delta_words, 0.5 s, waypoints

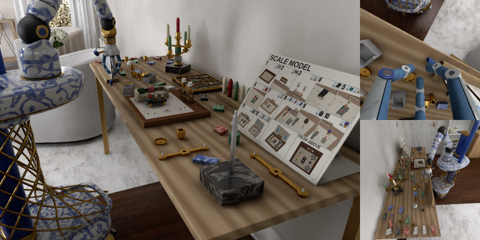R -354 388 1516, 0 100 5, -35 -5 94, 27, tips 0 -22 147, 19 11 147, -18 11 146. Base. Camera 1231, 0 40 92, 100 0 0

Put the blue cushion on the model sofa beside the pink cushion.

R left 21 down 4 away 25 tipaway 1 ccw 3 open 1t500500500i500500500m500500500 B500500500
